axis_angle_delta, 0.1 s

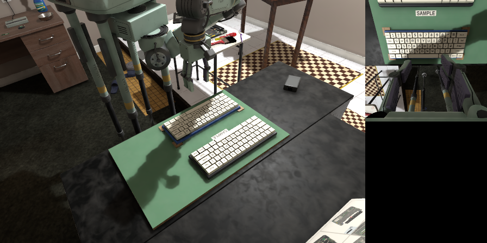R 531 -105 180, 0 0 -100, -30 -95 0, 60. Base. Camera 949 -620 635, -51 51 -69, 77 63 -10

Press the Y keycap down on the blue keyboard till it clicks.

position: -0.1 0.0 0.1; rotation: 0.96 -0.08 -0.28 0.1
base: 0.0 0.0 0.0
